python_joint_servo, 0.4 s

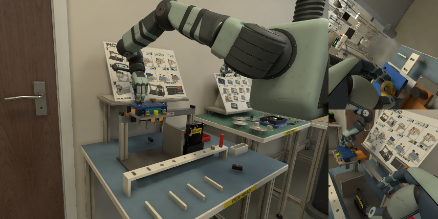R joints 141 73 63 129 45 -28 -31, 378 -149 398, -29 50 -82, 87 50 -1, 35, tips 12 15 104, 20 63 105, 5 64 105, -9 34 55. L joints 119 6 -14 61 -68 -96 -135, 479 281 276, -1 0 -100, 99 -17 -1, 23, tips 9 -21 104, 19 -56 105, 5 -57 105, -9 -36 47. Torso joints 780. Base. Camera -170 629 401, 79 -58 -21, -58 -81 5
right.servo_j([2.456, 1.278, 1.107, 2.258, 0.782, -0.489, -0.547])
right.gripper.move(0.035)
right.move_thumb(0.012, 0.015, 0.104)
right.move_index(0.020, 0.063, 0.105)
right.move_middle(0.005, 0.064, 0.105)
right.move_ring(-0.009, 0.034, 0.055)
left.servo_j([2.078, 0.111, -0.250, 1.073, -1.190, -1.672, -2.361])
left.gripper.move(0.023)
left.move_thumb(0.009, -0.021, 0.104)
left.move_index(0.019, -0.056, 0.105)
left.move_middle(0.005, -0.057, 0.105)
left.move_ring(-0.009, -0.036, 0.047)
torso.move(0.780)
base.move(0.000, 0.000, 0.000)

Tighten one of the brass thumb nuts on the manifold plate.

right.servo_j([2.456, 1.279, 1.107, 2.258, 0.783, -0.490, -0.547])
right.gripper.move(0.036)
right.move_thumb(0.013, 0.015, 0.104)
right.move_ring(-0.009, 0.034, 0.054)
left.servo_j([2.114, 0.266, -0.083, 1.120, -0.913, -1.661, -2.218])
left.gripper.move(0.031)
left.move_thumb(0.012, -0.015, 0.104)
left.move_index(0.020, -0.062, 0.105)
left.move_middle(0.005, -0.063, 0.105)
left.move_ring(-0.009, -0.035, 0.047)
